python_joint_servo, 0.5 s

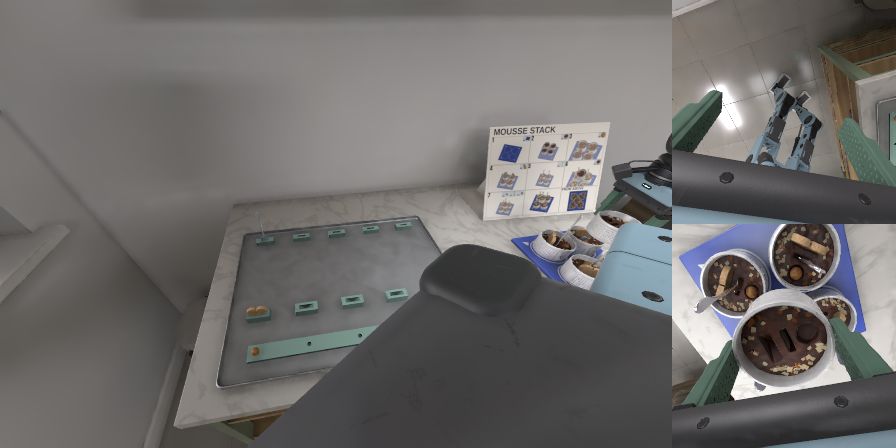R joints 97 117 -88 55 101 -85 -113, 45 -849 155, 0 -1 -100, 78 -63 1, 82. L joints 144 74 -86 129 121 -111 90, 303 332 335, -1 0 -100, 49 -87 -1, 110. Torso joints 455. Base. Head -39 42. Camera 149 -53 537, 57 -47 -67, -64 -77 0
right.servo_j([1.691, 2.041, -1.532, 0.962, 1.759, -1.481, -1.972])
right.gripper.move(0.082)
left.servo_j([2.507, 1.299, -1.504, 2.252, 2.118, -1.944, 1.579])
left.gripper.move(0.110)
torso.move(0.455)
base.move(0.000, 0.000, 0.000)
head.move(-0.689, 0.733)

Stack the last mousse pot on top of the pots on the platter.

right.servo_j([1.752, 2.033, -1.672, 0.979, 1.784, -1.392, -1.933])
right.gripper.move(0.076)
left.servo_j([2.507, 1.300, -1.504, 2.252, 2.117, -1.944, 1.578])
